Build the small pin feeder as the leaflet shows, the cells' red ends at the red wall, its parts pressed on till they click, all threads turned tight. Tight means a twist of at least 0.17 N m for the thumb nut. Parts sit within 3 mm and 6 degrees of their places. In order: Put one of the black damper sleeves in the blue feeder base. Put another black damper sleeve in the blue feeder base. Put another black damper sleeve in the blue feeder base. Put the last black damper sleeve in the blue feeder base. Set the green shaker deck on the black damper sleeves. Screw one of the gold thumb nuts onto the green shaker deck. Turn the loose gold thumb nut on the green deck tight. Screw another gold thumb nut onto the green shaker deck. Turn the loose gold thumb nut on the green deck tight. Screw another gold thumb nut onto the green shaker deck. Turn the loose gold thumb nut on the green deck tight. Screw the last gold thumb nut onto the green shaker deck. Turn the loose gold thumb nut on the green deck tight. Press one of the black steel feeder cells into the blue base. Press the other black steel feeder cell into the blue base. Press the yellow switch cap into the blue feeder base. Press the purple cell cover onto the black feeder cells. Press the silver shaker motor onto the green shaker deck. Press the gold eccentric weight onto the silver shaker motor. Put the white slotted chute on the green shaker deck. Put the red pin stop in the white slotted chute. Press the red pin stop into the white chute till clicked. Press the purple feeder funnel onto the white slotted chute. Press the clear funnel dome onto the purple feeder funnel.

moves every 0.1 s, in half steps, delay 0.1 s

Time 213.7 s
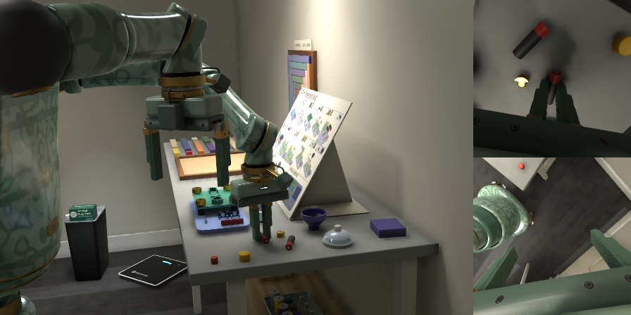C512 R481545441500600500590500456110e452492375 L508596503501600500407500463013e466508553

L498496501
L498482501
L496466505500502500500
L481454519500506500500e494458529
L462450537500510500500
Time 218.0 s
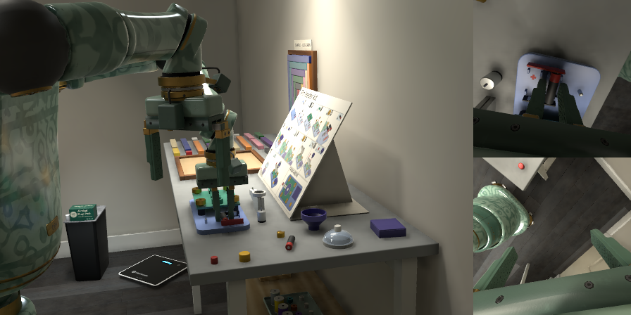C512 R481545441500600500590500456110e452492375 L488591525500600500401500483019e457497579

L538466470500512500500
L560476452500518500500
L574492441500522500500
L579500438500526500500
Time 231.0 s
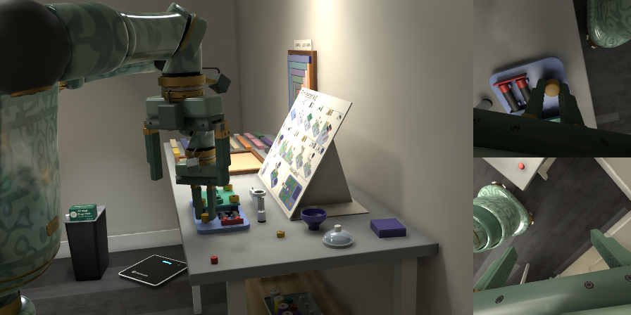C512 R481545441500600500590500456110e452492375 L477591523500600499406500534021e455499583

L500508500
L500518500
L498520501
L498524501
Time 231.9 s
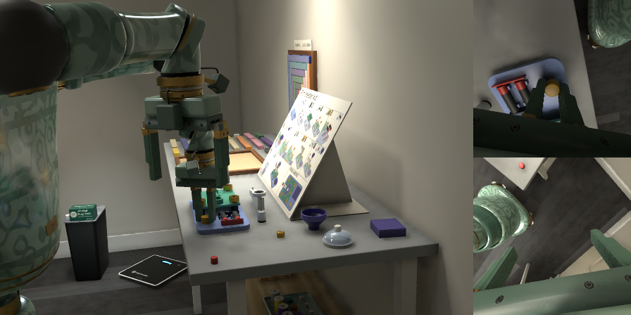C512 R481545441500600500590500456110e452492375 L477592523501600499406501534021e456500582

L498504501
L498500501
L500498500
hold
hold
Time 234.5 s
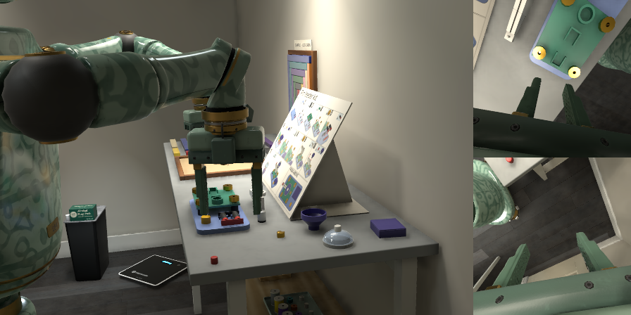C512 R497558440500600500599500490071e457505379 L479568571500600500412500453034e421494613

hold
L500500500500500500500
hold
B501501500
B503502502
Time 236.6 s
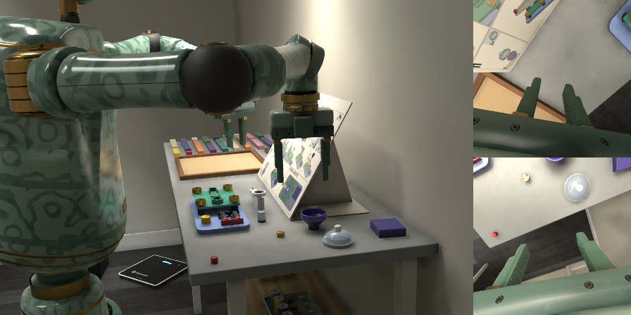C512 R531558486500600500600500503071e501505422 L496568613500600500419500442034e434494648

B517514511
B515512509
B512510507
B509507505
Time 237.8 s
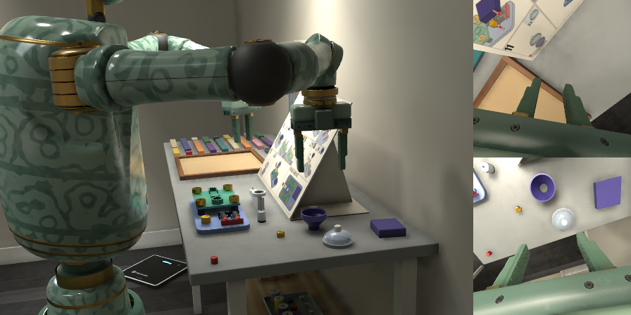C512 R540558500500600500600500507071e511505433 L500568626500600500421500439034e436494657

hold
R500496500e502502499 L500496500e498504501
Re503504498 Le497512502
Re505508497 Le496520505
Re508512498 L499498498e496524505
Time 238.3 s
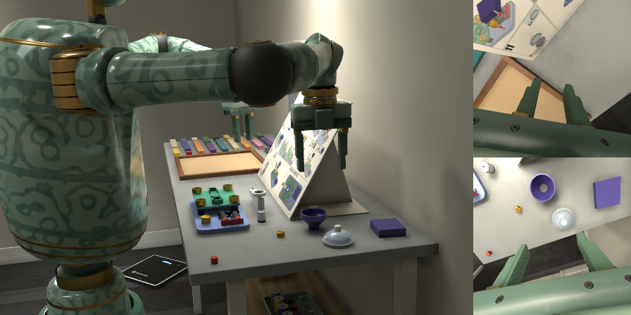C512 R540558500500600500600500507071e511506433 L500567626501600500421500439034e436497658

Re510514496 Le496528505
R497498499e510514496 Le496532505
Re508514498 Le496532505
R498498501e509512499 Le498528504
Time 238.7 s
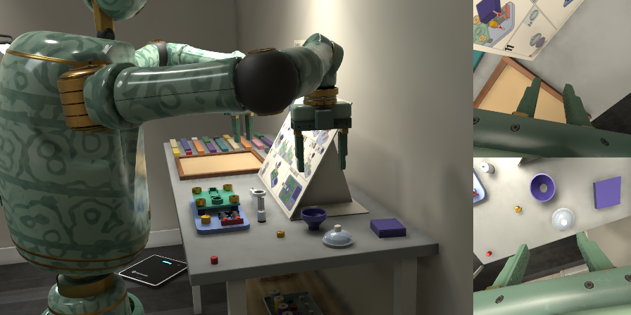C512 R540558500500600500600500507071e513509432 L500567626501600500421501439034e435504659

Re509512499 L497500499e499522503
R500502500 Le498520504
L500500500
hold
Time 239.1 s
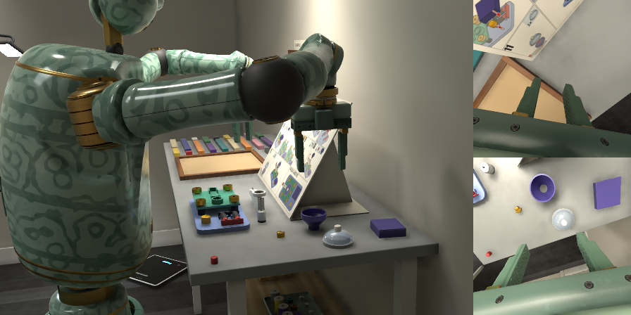C512 R540558500500600500600500507071e515511432 L500567626501600500421501439034e435507659

L499500498
hold
hold
hold
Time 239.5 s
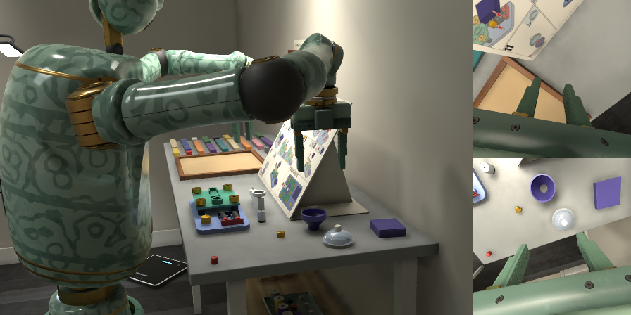C512 R540558500500600500600500507071e515511432 L500567626500600500421500439034e435507659

R510508501
R525520506
R543534509
R557544512
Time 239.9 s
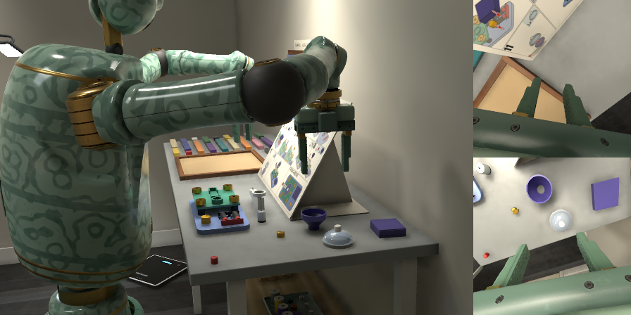C512 R544561501500600500600500507071e516514435 L500567626500600500421501439034e435507659

R567550513
R570554516
R571556517
R573556516
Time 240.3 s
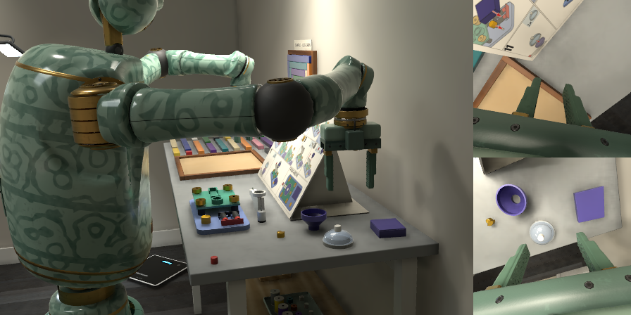C512 R559573504499600500600501507071e520522444 L500567626500600500421501439034e435507659

R569552514
R562546514
R544534511
R529522508
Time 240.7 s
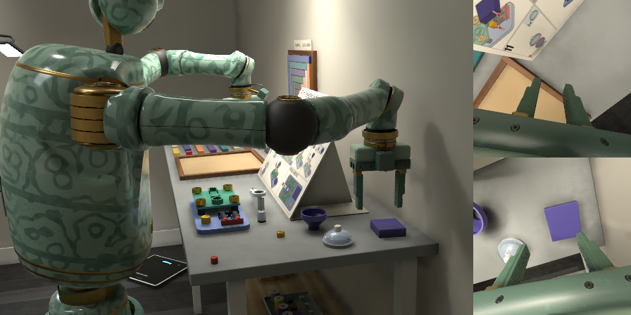C512 R573584507499600500600501507071e522529457 L500567626500600500421501439034e435507659

R515510502
hold
hold
hold
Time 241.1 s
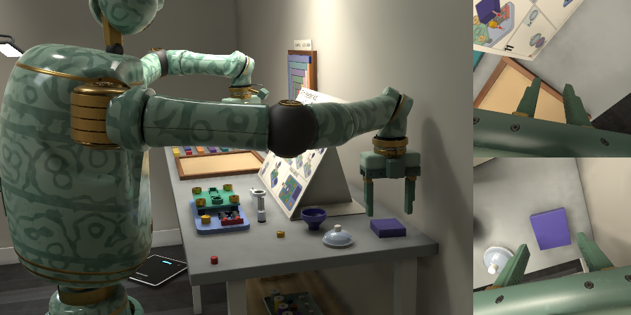C512 R576586507500600500600500507071e522530459 L500567626500600500421501439034e435507659

hold
R501508509
R500516516
R499530514
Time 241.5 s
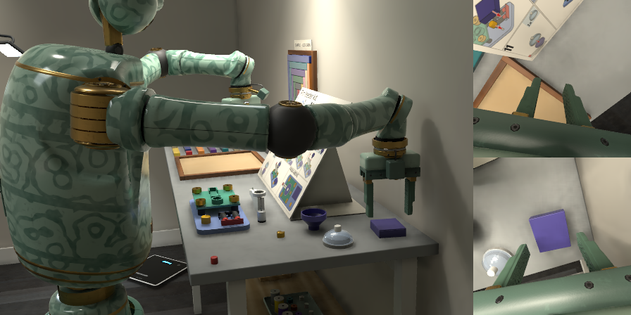C512 R576588509500600500600500507071e522530461 L500568626500600500421500439034e435507659

R500538507
R498534501
R498524501
R500512500
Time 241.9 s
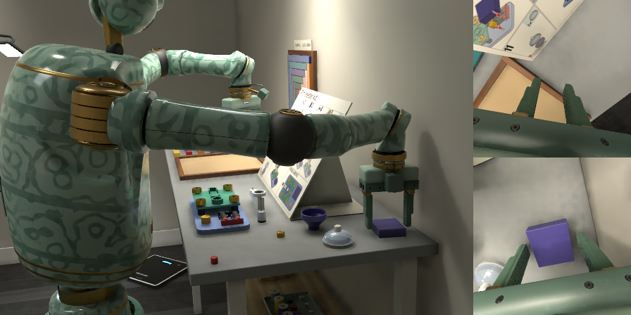C512 R576595510500600500600500507071e521534462 L500568626500600500421500439034e435507659

R500504500
hold
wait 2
R499498498
R499498498500500500460
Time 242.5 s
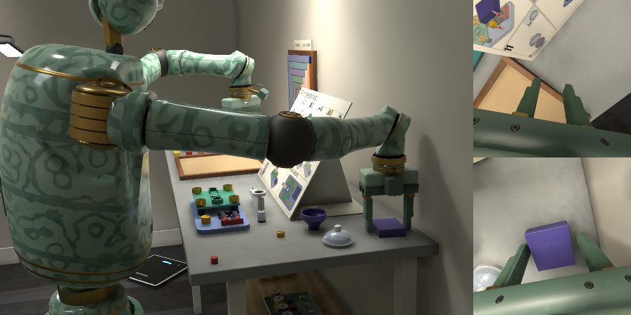C512 R576596510500600500600500507071e521535462 L500568626500600500421500439034e435507659

R499498498500500500460
R498498501500500500460
R498498501500500500490
R500488500500500500490
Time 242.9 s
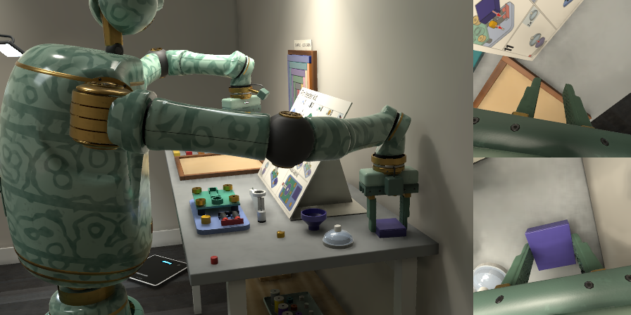C512 R576595510500600500600500507055e521535462 L500568626500600500421500439034e435507659

R499470498500500500490
R485450498
R458436497500498500500
R430440496
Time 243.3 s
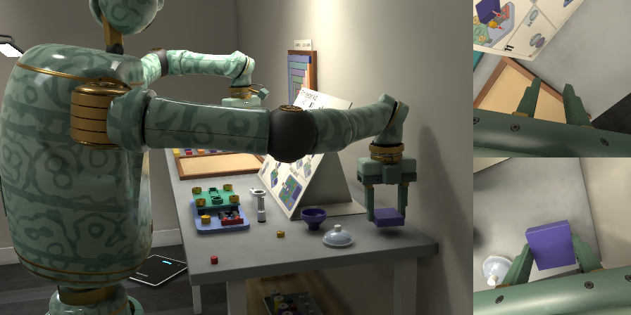C512 R572586510501600500600499507055e522530457 L500568626500600500421500439034e435507659

R405458495
R394476492499498503500
R394486492499496503500
R410496494
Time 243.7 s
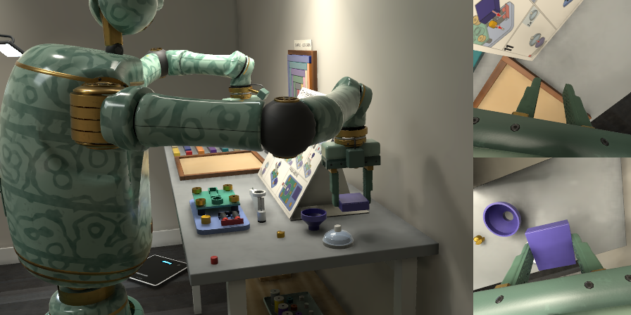C512 R551579509501600500600499509055e519526443 L500568626500600500421500439034e435507659

R437510496
R463516497
hold
hold
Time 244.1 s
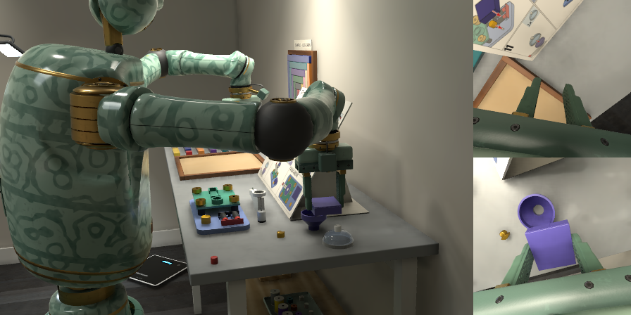C512 R542581508500600500600500509055e518526439 L500568626500600500421500439034e435507659

hold
hold
B499500500
B492503500
B479508501
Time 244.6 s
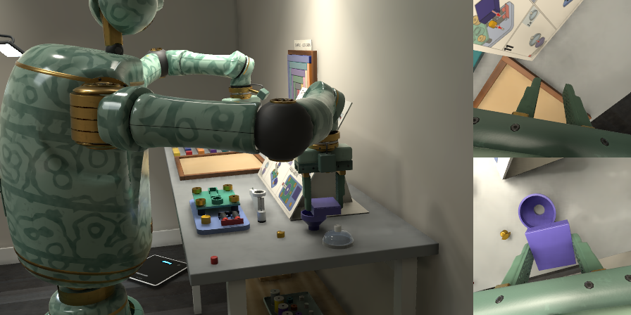C512 R541582508500600500600500509055e517526440 L499568626500600500421500439034e434507659

B466512501
B456516501
B450518501
B450518501
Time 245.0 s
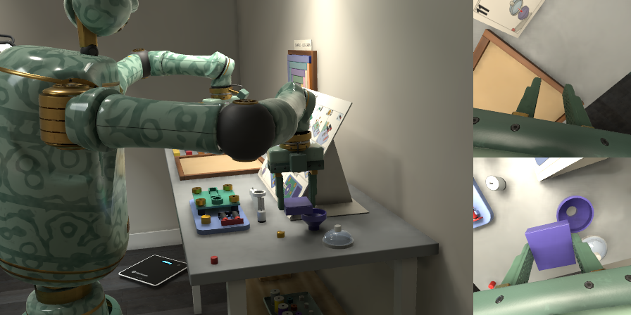C512 R522581512500600500600500510055e498526443 L479567629500600500421500439034e414507663

B455516501
B464513501
B477508501
hold
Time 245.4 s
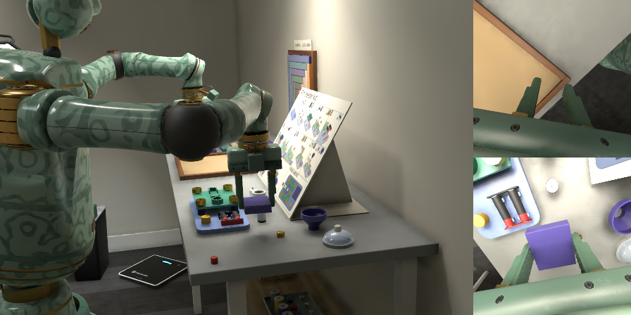C512 R505581515501600500600499510055e482526446 L461567632501600500421501438034e397507665

R504502500501500502500
hold
R497498499
hold
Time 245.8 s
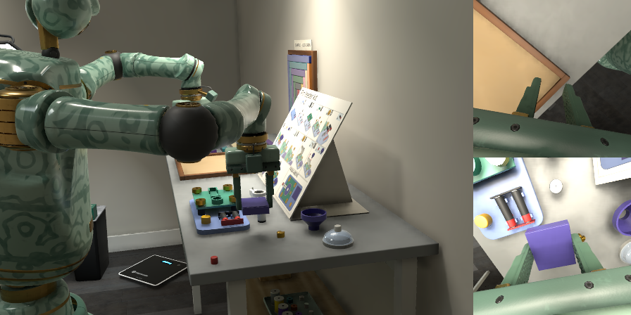C512 R505581515500600500600500510055e482526446 L462568632500600500421500438034e397507665

hold
hold
hold
hold
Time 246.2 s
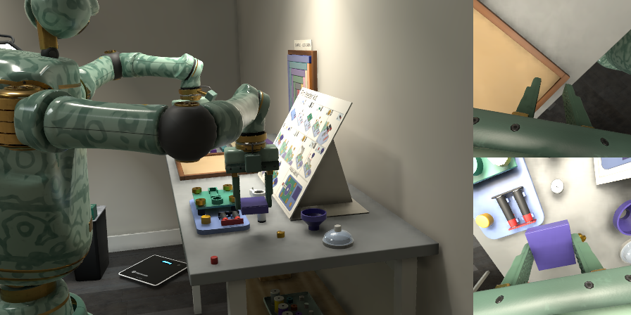C512 R505581515500600500600500510055e482526446 L462568632500600500421500438034e397507665

R485500509500498500500
R469504522500494500500
R452506536500492500500
R442508543500490500500
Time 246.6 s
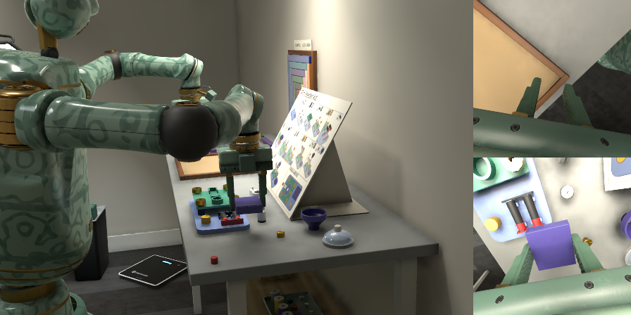C512 R499582519500600500599500514055e482527448 L462568632500600500421500438034e397507665

R447508537500492500500
R465504526500494500500
R482502513
hold
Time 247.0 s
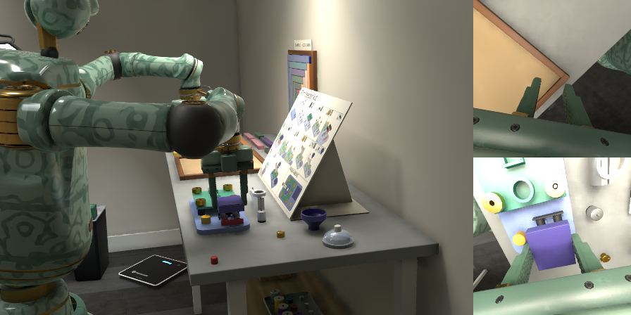C512 R491583525500600500598500518055e484527453 L462568632500600500421500438034e397507665

hold
R499498498
R498500501
R501512506
R503526512501500502500
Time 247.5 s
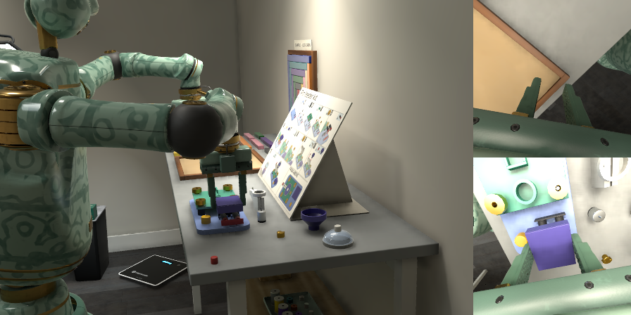C512 R491585526500600500598500518055e484528454 L462567632500600500421501438034e397507665

R504528510503500501500
R499522503
R499512498
hold
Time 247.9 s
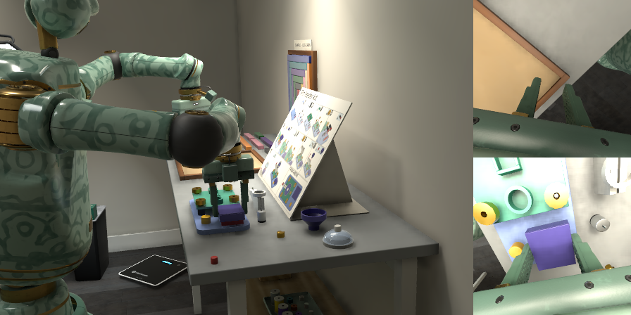C512 R491590527500600501598500518055e483532454 L462567632500600500421500438034e397507665

hold
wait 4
R498496501
hold
hold
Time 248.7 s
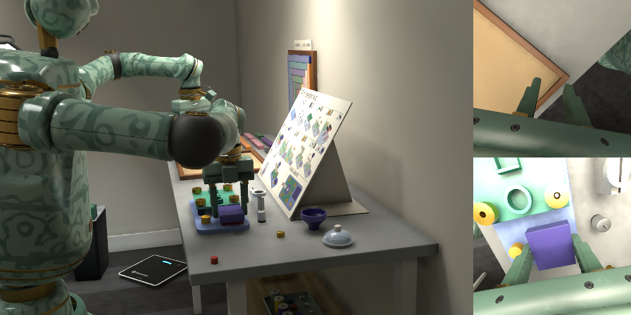C512 R491589527500600501598500518055e484531454 L462568632500600500421500438034e397507665

R499500498
hold
R499496498
R500494500
R500498500
R497504499
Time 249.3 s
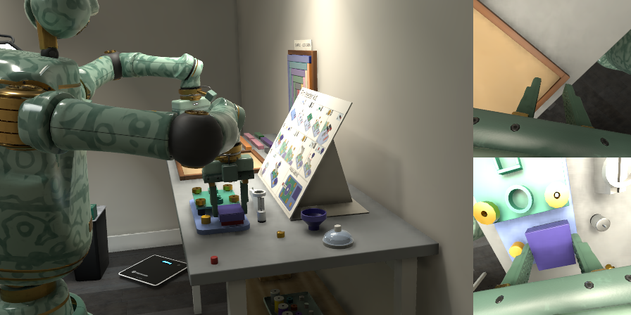C512 R492589527500600501598500518055e484531454 L462568632500600500421500438034e397507665

hold
hold
hold
R500508500
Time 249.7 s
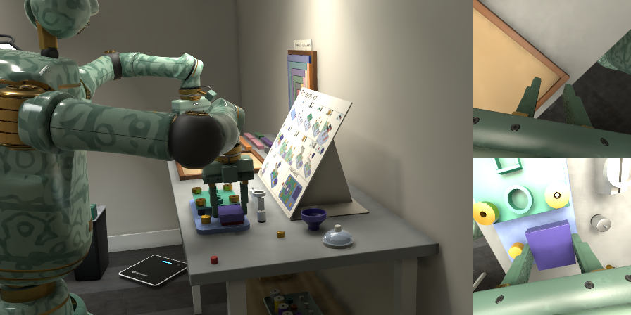C512 R491589527500600501598500518055e483531454 L462568632500600500421500438034e397507665

R500518500
R499522498
R499520498
R499520498
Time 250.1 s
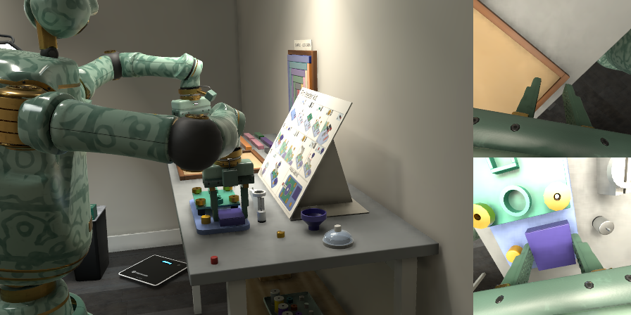C512 R492592527500600501598500518055e483533455 L462567632501600500421501438034e397507665

hold
hold
R499514498
R499508498
R497502499
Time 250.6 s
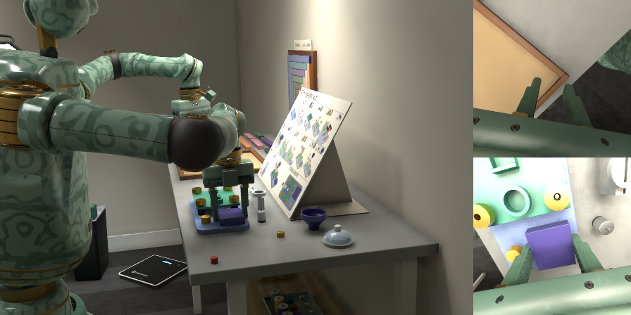C512 R492592527500600501598500518055e483533455 L462568632500600500421500438034e397507665

R497496499
hold
R497494499
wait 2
R500494500501500502510
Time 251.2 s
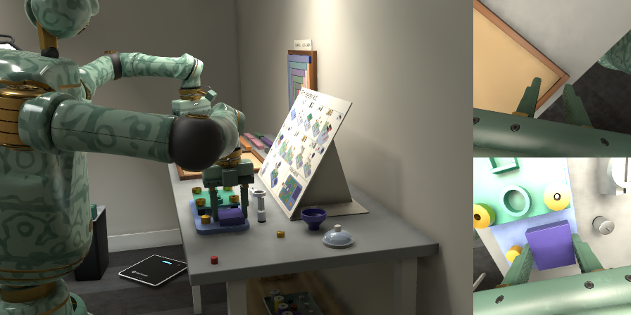C512 R491592527500600501598500518055e483533455 L462568632500600500421500438034e397507665

R500494500501500502508
R499496498
R499486498
R498468501
